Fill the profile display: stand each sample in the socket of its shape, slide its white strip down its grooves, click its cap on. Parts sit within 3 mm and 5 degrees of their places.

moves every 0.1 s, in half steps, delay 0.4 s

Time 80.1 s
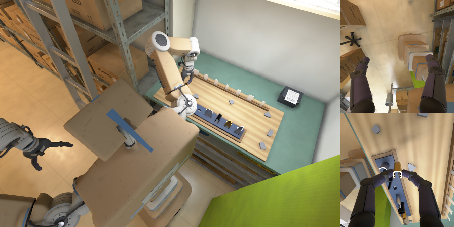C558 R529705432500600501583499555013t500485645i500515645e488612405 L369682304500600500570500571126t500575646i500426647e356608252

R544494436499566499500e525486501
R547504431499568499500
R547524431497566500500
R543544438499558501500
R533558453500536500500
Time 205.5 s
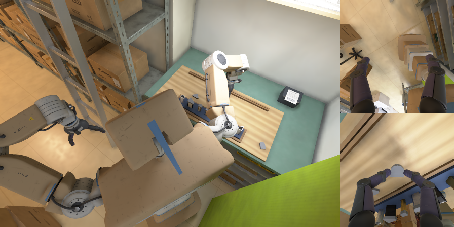C558 R587719420500600501533501406027t500478645i500522646e545624390 L400682328500600500589500545126t500575646i500426647e371608283

R393488497500466500500
R394488495499468501500t500509497
R391488495499470501500
R395488497501474501500
R405490498501478501500
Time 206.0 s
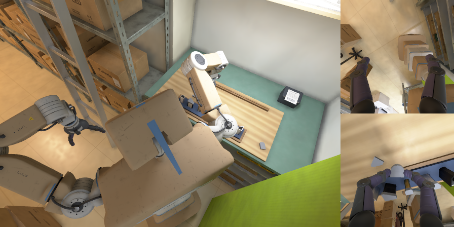C558 R557716420500600501562500421028t500478646i500522646e522623382 L400682327500600500589500545126t500575646i500426647e371608283

R421496498499484501500e477496478
R448506497499490501500e492496491
R472512499501494501500e499498499
R489510500e503500503
hold
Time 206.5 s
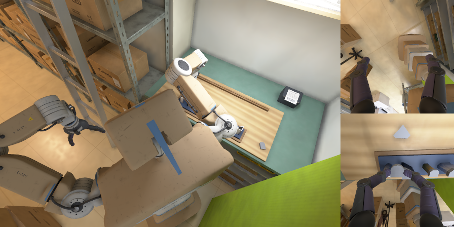C558 R531714420500600501578500438028t500478646i500522646e509623374 L400682327500600500589500545126t500575646i500426647e371608283

hold
hold
hold
hold
R504498499
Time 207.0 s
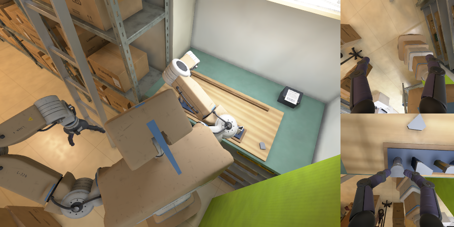C558 R523716420500600500582500442028t500478646i500522646e508622372 L400682327500600500589500545126t500575646i500426647e371608283

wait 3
R503500497
R503504497
R503508497
R501508499
R501508499t500516494i500475490
R503508497t500524489i500465482
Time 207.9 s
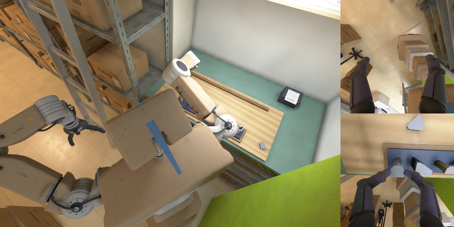C558 R523716420500600501582501442028t500478646i500522646e508622372 L400682327500600500589500545126t500575646i500426647e371608283

R503510497t500525489i500464481
R501510499t500526489i500463481
R501508499
R502508496
R502512496
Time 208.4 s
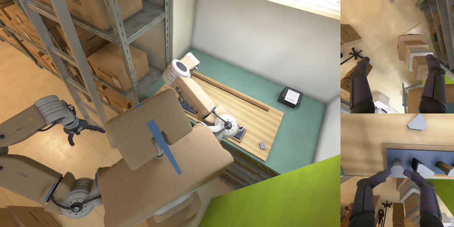C558 R523719420500600500582501442026t500478645i500521646e508624373 L400682327500600500589500545126t500575646i500426647e371608283

R501516499
R503516497
hold
hold
R503508497t500520492i500471488
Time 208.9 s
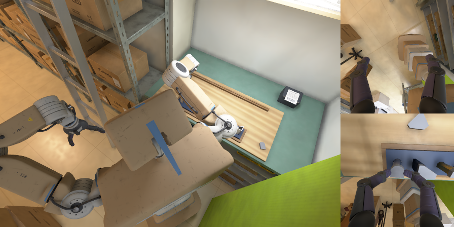C558 R523721420500600501582501442026t500478645i500521646e507625374 L400682327500600500589500545126t500575646i500426647e371608283

R502502496t500507498i500489497
R502502496t500499500i500501500
Rt500497500i500502500
R503500497t500495500i500504500
R503494497t500493500i500506500
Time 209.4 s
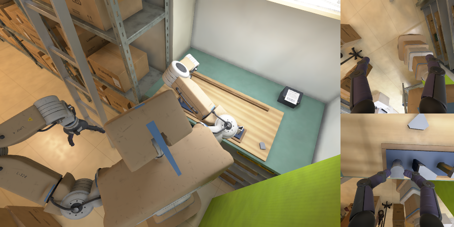C558 R523721420500600501582501442027t500478645i500522645e508625374 L400682327500600500589500545126t500575646i500426647e372608283

R503476497t500494501i500506501
R503458497t500493501i500507501
R506434500
R515424505499502501500i500504500
R543462520499516501500i500502500
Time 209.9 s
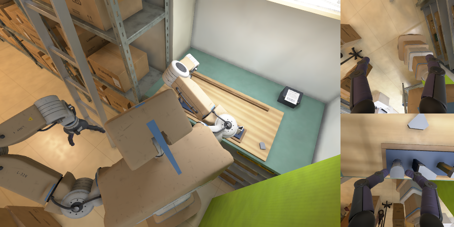C558 R523720420500600500582500442039t500471645i500527646e508625374 L400682327500600500589500545126t500575646i500426647e371608283

R568516532499532499500
R571552535499548499500
R564564530500560500500e554532548
R557564526500566500500
R553560521500566500500
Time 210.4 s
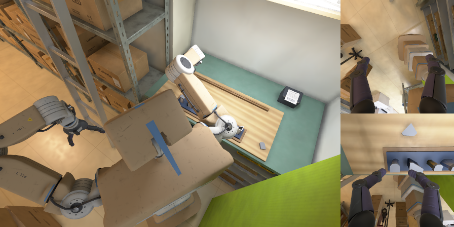C558 R529709423499600500577501436050t500466646i500533646e511617373 L400682327500600500589500545126t500575646i500426647e371608283

R547554521503556500500
R543550520503546500500e536548527
R532538514503530500500
R521524508501518499500
R510510502
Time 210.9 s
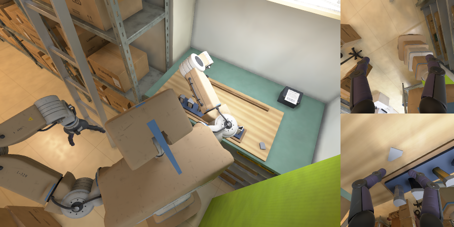C558 R545726431500600499530499405050t500466646i500533646e526626386 L400682327500600500589500545126t500575646i500426647e371608283

R504502499500502500500
hold
hold
hold
hold
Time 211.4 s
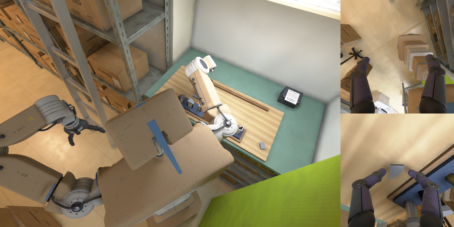C558 R552734434500600500510500401050t500466646i500533646e533634390 L400682327500600500589500545126t500575646i500426647e371608283

R499496496
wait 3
R499506499
R499514499
R500516497
R501514499503500500500t500506500i500494500
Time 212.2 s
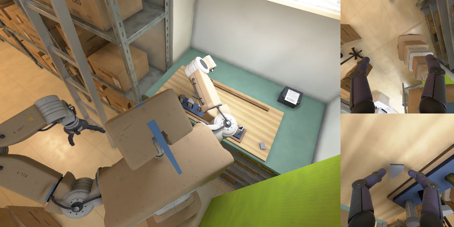C558 R551734434500600500510500401050t500466646i500533646e533634390 L400682327500600500589500545126t500575646i500426647e371608283

R500512497t500502500i500497500
R500506497t500507498i500490498
R500500497500500500500t500506500i500495500
Rt500505500
Rt500503501i500497501
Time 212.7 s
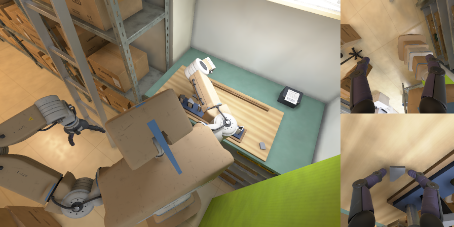C558 R551738434500600500510500401044t500469646i500530647e533637391 L400682327500600500589500545126t500575646i500426647e371608283

Rt500503499i500495499
Rt500508497i500487496
Rt500514495i500479493
R501496499i500479493
R502478496t500514496i500478493
R505458490500502500500
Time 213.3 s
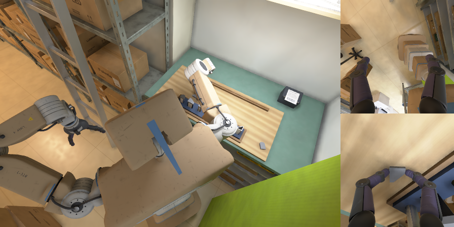C558 R551738434500600500510500401034t500475646i500525646e533637391 L400682327500600500589500545126t500575646i500426647e371608283

R518436475500508500500
R530424458500518500500
R540430440500534500500
R550442428497552500500i500480494
R556458423497562500500
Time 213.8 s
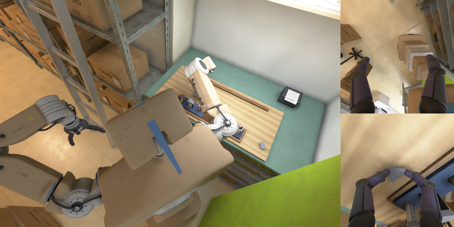C558 R552733433500600500509500400031t500475645i500524646e531631389 L400682328500600500589500545126t500575646i500426647e371608283

R558470421497568500500
R556478423497572500500t500512496i500481493
R553486428497570500500i500482494
R553490428499570499500t500511497i500483495
R552490429499570499500
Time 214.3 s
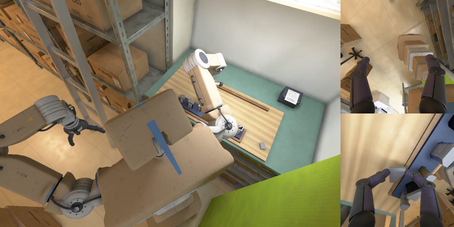C558 R565717416500600501467501406031t500476645i500524646e531616384 L400682327500600500589500545126t500575646i500426647e371608283

R550492431499570501500
R549494432499568501500t500510497i500484495
R552496429499570499500
R552496429499570499500
R552494427497570500500
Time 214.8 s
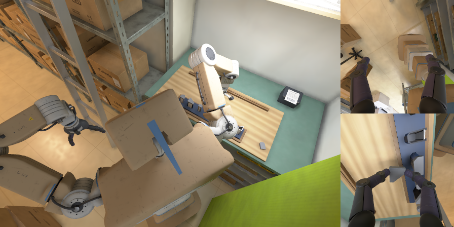C558 R578714397500600501416501446031t500476646i500524646e538611383 L400682327500600500589500545126t500575646i500426647e371608283

R555494424499570501500i500485495
R558494421500566500500
R558496418499564499500
R552498427499552499500e570494487
R543500438499538499500e563500485
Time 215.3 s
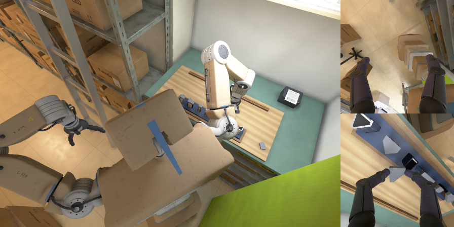C558 R592714378500600500400500509032t500475646i500524646e554608383 L400682327500600500589500545126t500575646i500426647e371608283

R531508454499526499500
R518514472500514500500
R507508487
R502500496499500499500
R499498499499500499500
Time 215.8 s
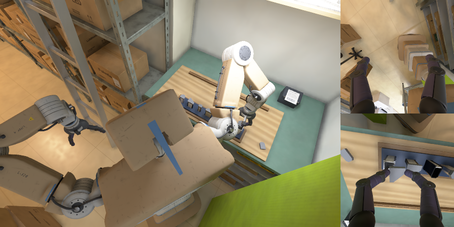C558 R606714360500600500416500555032t500475646i500524646e572608380 L401682327500600500589500545126t500575646i500426647e371608283

hold
hold
R500500497
R500504497500498500500
R500508497
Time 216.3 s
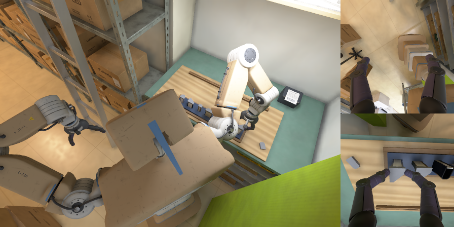C558 R608716358500600500419501558032t500475646i500524646e574609381 L401682328500600500589500545126t500575646i500426647e371608283

R500508497t500513496i500480493
R500508497t500521492i500469486
R500508497t500526489i500463481
R499508496t500527489i500462481
R497508497
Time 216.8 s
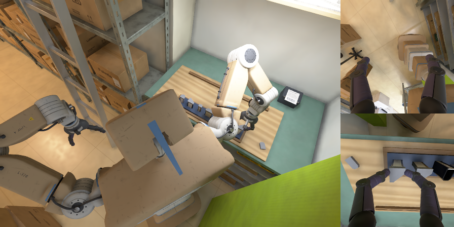C558 R608718358500600499418501557031t500475646i500524646e576611381 L401682327500600500589500545126t500575646i500426647e371608283

R499508499
R500508497
R500512497
R500514497
hold
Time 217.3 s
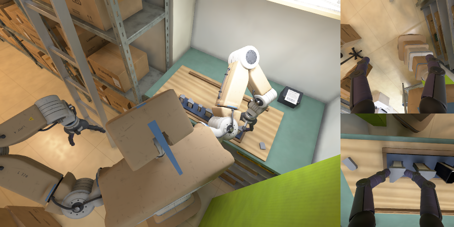C558 R608720358500600499418501557030t500476645i500523646e577612382 L401682327500600500589500545126t500575646i500426647e371608283

R500512497
R500512497501500501500
hold
hold
R499506499t500520493i500471489
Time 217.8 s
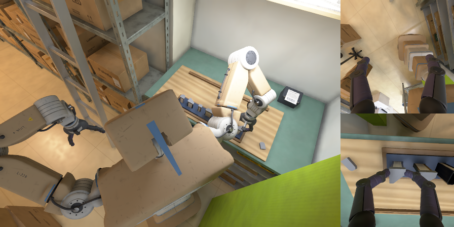C558 R608721357501600500418501557030t500476645i500523645e577613382 L400682327500600500589500545126t500575646i500426647e371608283

R499502499t500507498i500489498
R500502497t500499500i500501500
R500502497t500497500i500503500
R500500497t500496500i500504500
R500494497t500493500i500507500
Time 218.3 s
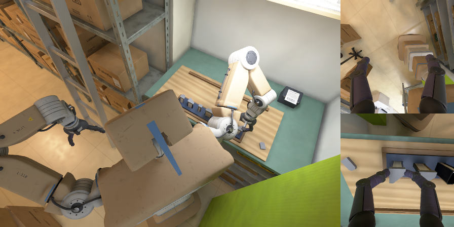C558 R608721358501600500418501557031t500476645i500523645e577613382 L400682327500600500589500545126t500575646i500426647e371608283

R500476497i500506501
R502458496t500499501i500502501
R514444489
R533444477500496500500t500502500
R558480465500486500500t500501500
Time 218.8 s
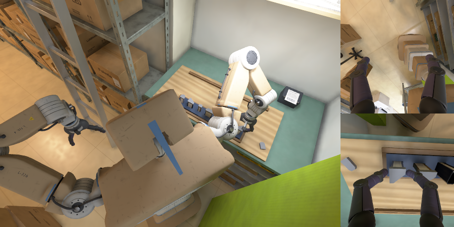C558 R608719358500600500418500557045t500468645i500530646e577612381 L401682328500600500589500545126t500575646i500426647e371608283

R574524456500476500500
R579550453500470500500
R576556456500466500500
R574556456500462500500
R569554457500464497500
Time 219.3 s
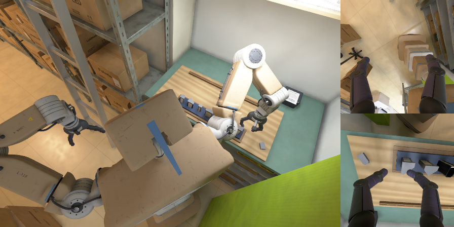C558 R617712352500600500414500551043t500470646i500530647e579607377 L400682327500600500589500545126t500575646i500426647e371608283

R564550460500470497500
R552540468501478499500
R538528476501486499500
R526518484500492497500
R513508490500496497500
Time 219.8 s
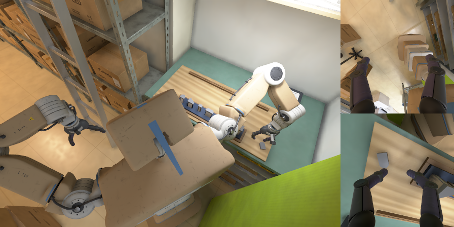C558 R637727341499600500402499522043t500470646i500530647e604622369 L401682327500600500589500545126t500575646i500426647e371608283

hold
hold
hold
R500504497
R501512499
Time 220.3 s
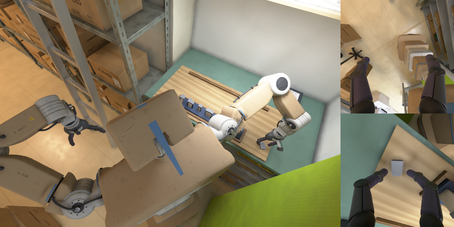C558 R645734336499600500401499512043t500470646i500530647e612631363 L401682327500600500589500545126t500575646i500426647e371608283

R501516499501500499500
R500514497t500505500i500494500
R499510499i500490500
R499506499t500505500i500495500
Rt500505500i500495500
Rt500505500i500496500
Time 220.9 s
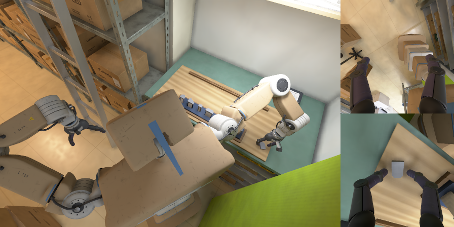C558 R645736337500600500401500512043t500470646i500530647e612632363 L401682327500600500589500545126t500575646i500426647e371608283

Rt500506498i500491497
Rt500511496i500482494
Rt500511496i500482494
Rt500511496
R497494497t500512496i500483494
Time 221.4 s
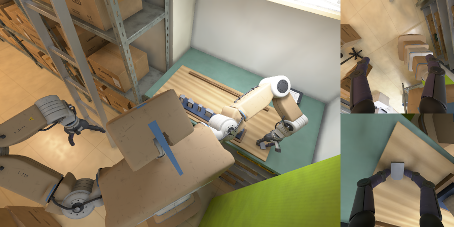C558 R645738337500600501401500512027t500478646i500522647e613633362 L400682327500600500589500545126t500575646i500426647e371608283

R496476498t500511496i500484494
R491452503t500510497i500485495
R475430515500502500500
R458418526500506500500
R438426539500512500500
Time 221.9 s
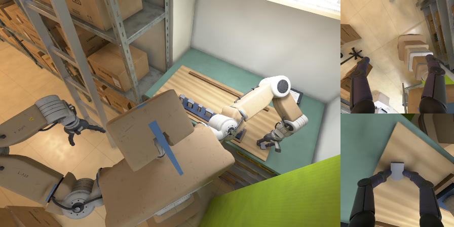C558 R645738337500600500401500512023t500479645i500520646e613633362 L401682327500600500590500545126t500575646i500426647e371608283

R422440549500516503500i500486495
R413458554500520503500e414446540
R408470559500522503500e405452537
R406482561500524503500
R408488559500526503500
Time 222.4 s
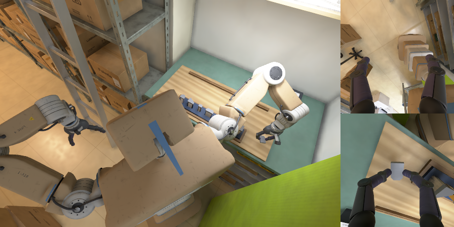C558 R637721343502600500401502516024t500479646i500520646e601621371 L401682327500600500589500545126t500575646i500426647e371608283

R406490561501526501500
R408492559500524500500
R406494564500522503500
R410494562500520503500
R418496553501518501500
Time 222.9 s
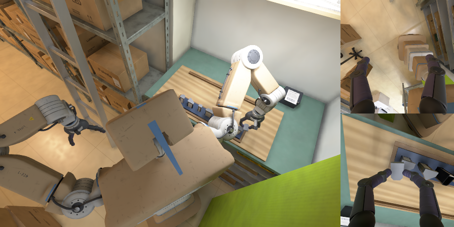C558 R610714360501600500408501539024t500479646i500520646e570609382 L401682328500600500589500545126t500575646i500426647e372608283

R429500542501514501500e422498491
R451508527501508501500
R470514515501504501500
R490510504
hold
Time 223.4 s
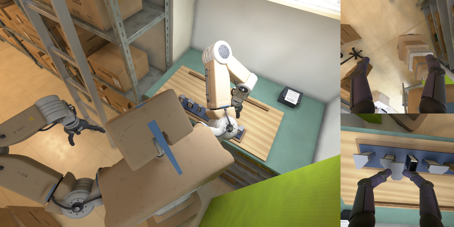C558 R586713377501600500417501556024t500479646i500520646e543608382 L400682328500600500589500545126t500575646i500426647e371608283

hold
hold
R500500497
R500504500
R500506500
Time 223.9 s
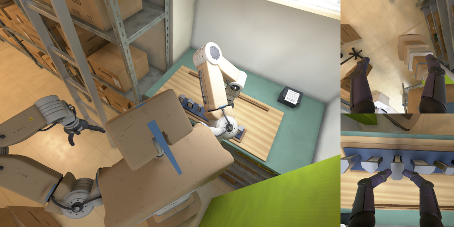C558 R581716380501600500418501558024t500479646i500520646e539610383 L400682327500600500589500545126t500575646i500426647e371608283

R500508497
R500508497t500516494i500477491
R501508499t500525488i500465482
R501508499t500525488i500464481
R500508497t500526488i500464481
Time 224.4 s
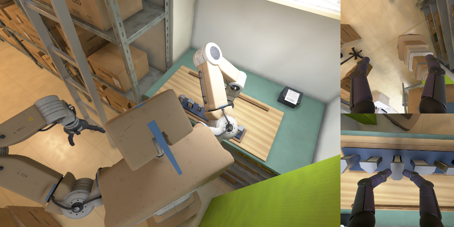C558 R581717380501600500418500558024t500479646i500520646e540611384 L400682327500600500589500545126t500575646i500426647e371608283

R500508497
R500510497
R500510497
R501514499
R501514499
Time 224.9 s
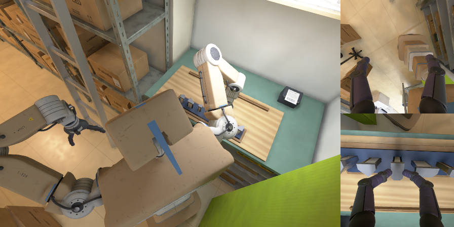C558 R581720380501600500418500558022t500480645i500519646e541613385 L400682327500600500589500545126t500575646i500426647e371608283

hold
hold
R501506499t500519492i500471487
R501502499t500507498i500489497
R501502499t500499500i500501500
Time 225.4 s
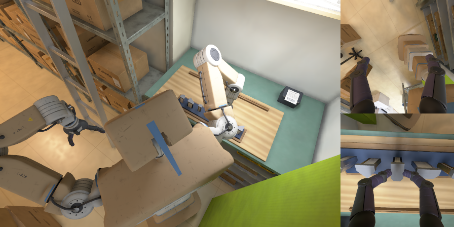C558 R581721380501600500418501558022t500480645i500519645e541615386 L400682327500600500589500545126t500575646i500426647e371608283

R500502497t500497500i500503500
R500500497t500496500i500505500
R501494499t500494501i500507501
R501478499t500494501
R500458497t500493501i500507501
R500436497t500484500i500517500
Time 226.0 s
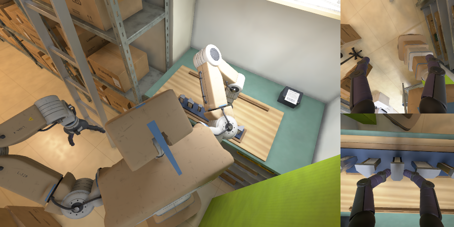C558 R581721380501600500418501558027t500477645i500522646e541615386 L400682327500600500589500545126t500575646i500426647e371608283

R500422497
R500424497
R500430497i500505500e482454457
R501446499e487464466
R501464499
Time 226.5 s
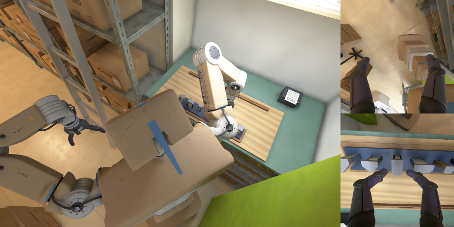C558 R581713380501600500418500558048t500467646i500531647e539608381 L400682327500600500589500545126t500575646i500426647e371608283

R501482499
hold
hold
hold
R502498496
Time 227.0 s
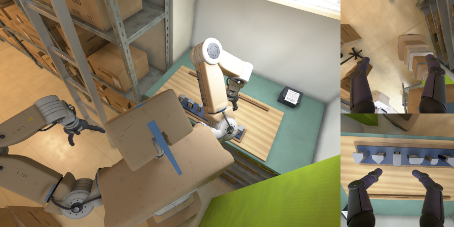C558 R581697380501600500418500558069t500457646i500543647e534597371 L400682327500600500589500545126t500575646i500426647e371608283

hold
hold
hold
hold
hold
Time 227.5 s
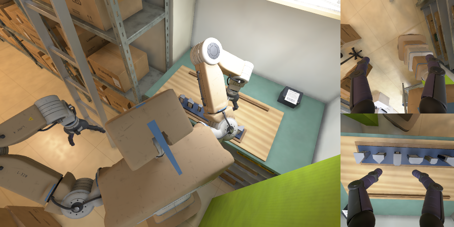C558 R581697380501600500418500558069t500457646i500543647e534597371 L400682327500600500589500545126t500575646i500426647e371608283

hold
hold
hold
hold
hold
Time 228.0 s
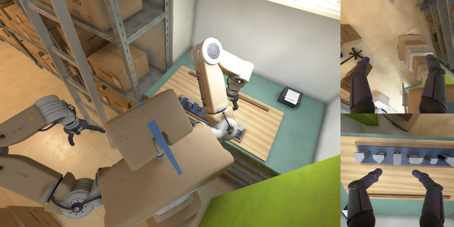C558 R581697380501600500418500558069t500457646i500543647e534597371 L400682327500600500589500545126t500575646i500426647e371608283

hold
hold
hold
hold
hold
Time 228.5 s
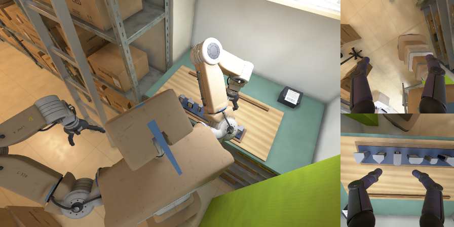C558 R581697380501600500418500558069t500457646i500543647e534597371 L400682327500600500589500545126t500575646i500426647e371608283

done
